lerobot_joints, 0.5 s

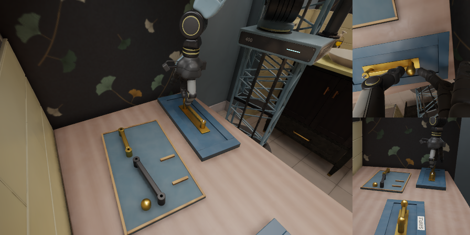R joints -29 46 -43 124 61 34 59, 580 -67 77, 0 0 -100, -49 -87 0, 31, tips 0 -28 176, 30 119 162, 0 26 178, -30 117 164. Torso joints 599. Base. Camera 1058 355 461, -56 -55 -61, -73 68 5
{"j1.pos": -28.7, "j2.pos": 46.1, "j3.pos": -43.2, "j4.pos": 124.4, "j5.pos": 60.8, "j6.pos": 34.1, "j7.pos": 59.1, "grip.pos": 20, "thumb_x.pos": 0.0, "thumb_y.pos": -28.4, "thumb_z.pos": 175.6, "index_x.pos": 30.3, "index_y.pos": 119.3, "index_z.pos": 161.9, "middle_x.pos": 0.0, "middle_y.pos": 25.9, "middle_z.pos": 177.7, "ring_x.pos": -30.3, "ring_y.pos": 117.1, "ring_z.pos": 163.6, "t1.pos": 598.7, "forward.pos": 0.0, "left.pos": 0.0, "turn_left.pos": 0.0}

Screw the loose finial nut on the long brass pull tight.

{"j1.pos": -23.5, "j2.pos": 43.1, "j3.pos": -36.7, "j4.pos": 124.0, "j5.pos": 53.7, "j6.pos": 30.4, "j7.pos": 29.9, "grip.pos": 20, "thumb_x.pos": 0.0, "thumb_y.pos": -28.3, "thumb_z.pos": 175.4, "index_x.pos": 30.3, "index_y.pos": 124.1, "index_z.pos": 157.9, "middle_x.pos": 0.0, "middle_y.pos": 25.9, "middle_z.pos": 177.7, "ring_x.pos": -30.3, "ring_y.pos": 124.0, "ring_z.pos": 157.7, "t1.pos": 598.5, "forward.pos": 0.2, "left.pos": 0.0, "turn_left.pos": 0.0}
